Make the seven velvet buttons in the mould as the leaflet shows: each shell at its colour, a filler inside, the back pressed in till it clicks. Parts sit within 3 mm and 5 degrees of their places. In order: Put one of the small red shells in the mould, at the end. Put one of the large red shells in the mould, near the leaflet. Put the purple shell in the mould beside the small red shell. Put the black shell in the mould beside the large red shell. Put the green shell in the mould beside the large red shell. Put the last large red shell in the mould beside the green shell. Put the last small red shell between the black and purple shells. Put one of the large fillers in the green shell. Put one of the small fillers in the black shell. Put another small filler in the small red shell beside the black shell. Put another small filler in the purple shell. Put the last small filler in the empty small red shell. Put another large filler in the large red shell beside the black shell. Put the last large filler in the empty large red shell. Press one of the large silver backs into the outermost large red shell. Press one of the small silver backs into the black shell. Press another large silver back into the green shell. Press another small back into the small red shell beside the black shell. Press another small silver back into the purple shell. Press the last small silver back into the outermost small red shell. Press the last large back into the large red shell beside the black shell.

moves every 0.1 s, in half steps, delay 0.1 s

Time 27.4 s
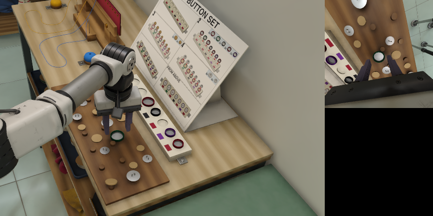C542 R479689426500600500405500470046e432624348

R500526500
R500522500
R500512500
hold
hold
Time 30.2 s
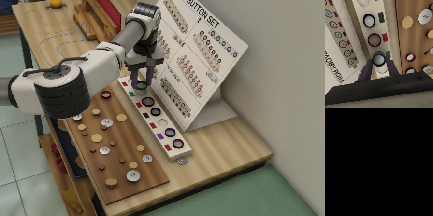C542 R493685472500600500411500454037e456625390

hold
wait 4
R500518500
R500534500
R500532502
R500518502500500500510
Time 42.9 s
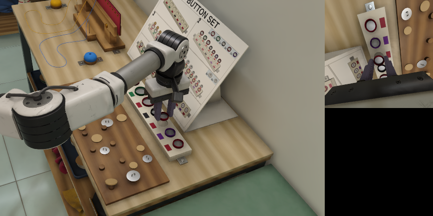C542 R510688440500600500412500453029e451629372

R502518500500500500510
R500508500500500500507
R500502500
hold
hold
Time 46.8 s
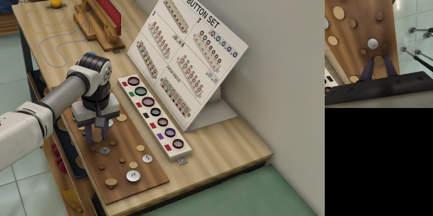C542 R466694423500600500412500453029e426625342

R500496500
R500480500
R503462505
R517450531
R533452563
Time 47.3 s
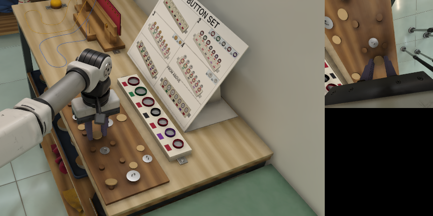C542 R466688424500600500412500453029e428622345

R546470584
R552490595
R555498599
R555498599
R553500597
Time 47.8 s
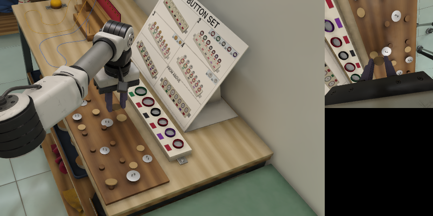C542 R480683448499600500412499453029e446620368

R552502595
R548504584
R539508568
R525512544
R515514525
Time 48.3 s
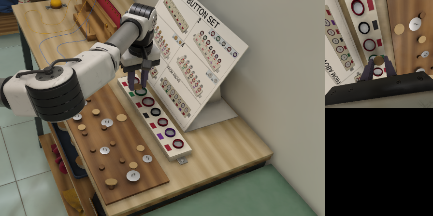C542 R492684470499600499412499453029e455623389

R508510511
hold
hold
hold
hold
hold
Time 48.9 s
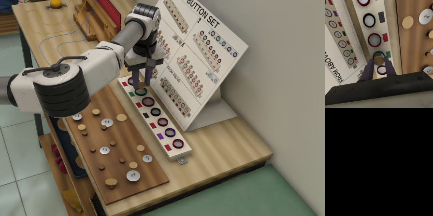C542 R493686472500600500412500453029e456624390

hold
R500512500
R500522500
R500520500
R500512500500500500510
R500506500500500500506
hold
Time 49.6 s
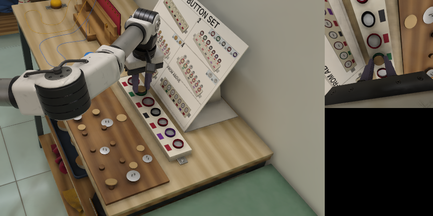C542 R493690472500600500412500453029e456626390

hold
hold
hold
R500498500
R498482498
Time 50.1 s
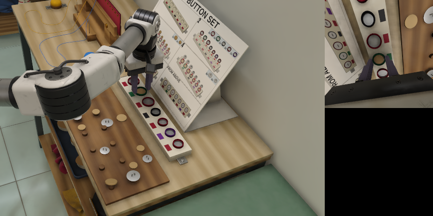C542 R493690472500600500412500453035e456626390

R493466495
R468468476
R445482452500500500495
R433494442
R429498441
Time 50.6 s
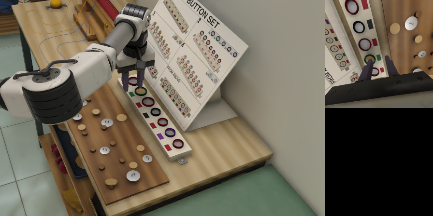C542 R483684464500600500412500453035e451621379

R427500442
R429502441
R436506446
R444510455
R461514469
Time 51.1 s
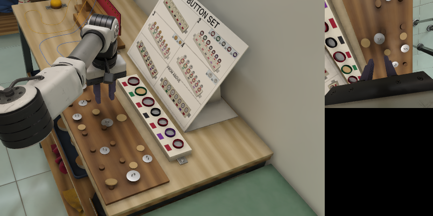C542 R465685449501600500412501453030e442619362

R478514482
R490510492
hold
hold
hold
hold
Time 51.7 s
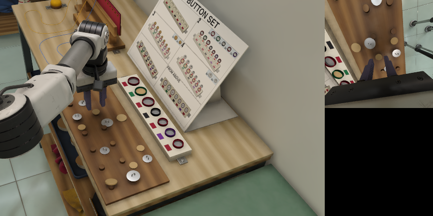C542 R462686447500600500412500453030e440619359

R500514500
R500526500
R500526500
R500520500
R500512500
R500504500
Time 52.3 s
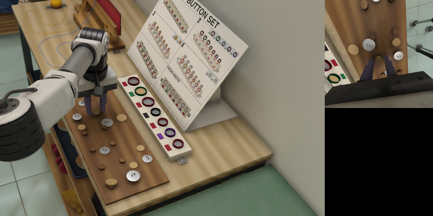C542 R462692447500600500412500453030e441622359

hold
R500500500500500500486
hold
hold
hold
hold
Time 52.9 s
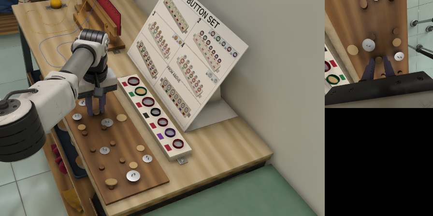C542 R462692447500600500412500453021e441622359

hold
R500496500
R500480500
R506464501
R540458504
R575464505
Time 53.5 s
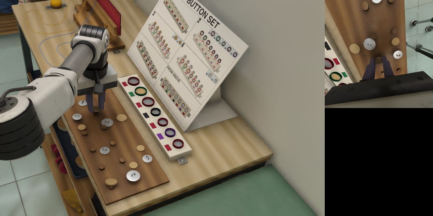C542 R463687447500600500412500453021e441620360

R595480507
R602492507
R604498507
R604500507
R593504507
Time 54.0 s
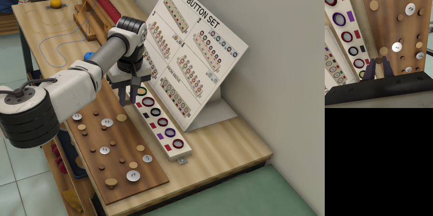C542 R490683449499600500412499453021e448623371

R577508505
R550514504
R529516502
hold
R502504500
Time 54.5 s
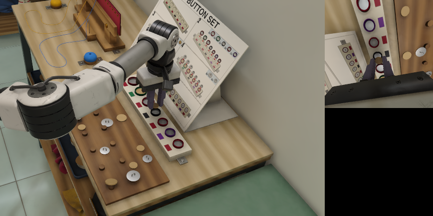C542 R505686450499600500412499453021e452626377

hold
R500500500
hold
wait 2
R500512500
R500520500
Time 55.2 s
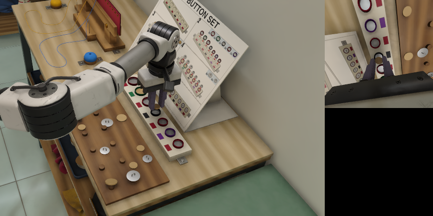C542 R505687450500600500412500453021e452626377

R502520502
R502512502500500500510
R500506500500500500506
hold
hold
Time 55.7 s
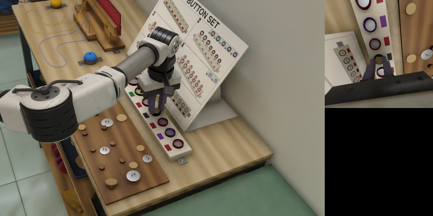C542 R505690450499600500412499453031e452628377

R500498500
R500480500
R491464498
R458468486
R423484473500500500503
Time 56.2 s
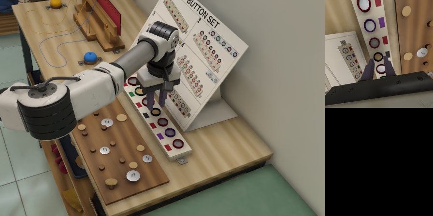C542 R501685449500600500412500453027e450625374

R407494466
R405498465
R403500467
R401502467
R401502465
